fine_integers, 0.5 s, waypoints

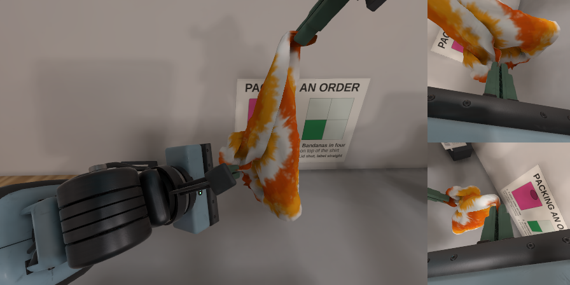R 575 -135 424, 64 33 -70, 77 -27 57, 2. L 541 -31 203, 73 -64 -26, -41 -11 -90, 2. Base. Head 0 24. Camera 251 0 392, 91 0 -41, 0 -100 0
57515,-13494,42406,20905,17783,11343,231,54108,-3140,20341,-13012,18715,-17039,178,0,0,0,2,4207

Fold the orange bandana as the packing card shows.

57509,-13815,42007,20979,17823,11271,437,54471,-558,21836,-17584,16355,-17336,54,-2,-12,-1,2,4213
